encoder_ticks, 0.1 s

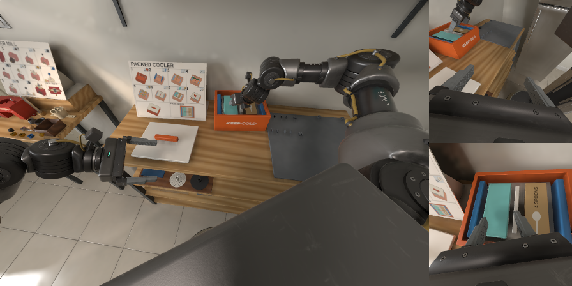R joints 94 56 -102 110 -56 -39 -37, 630 -385 149, 69 -10 -72, -15 -99 0, 57. L joints 51 37 -39 126 -67 13 -117, 400 50 224, -14 -89 -43, -97 21 -13, 110. Torso joints 751. Base. Camera 118 -31 600, 56 -25 -79, -41 -91 0
3118,2682,882,3296,1412,1605,1626,57,2630,2469,1609,3478,1287,2200,713,110,751,0,0,2048

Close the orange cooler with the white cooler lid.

3119,2660,894,3322,1447,1634,1560,53,2634,2468,1610,3480,1287,2201,719,110,749,0,0,2048
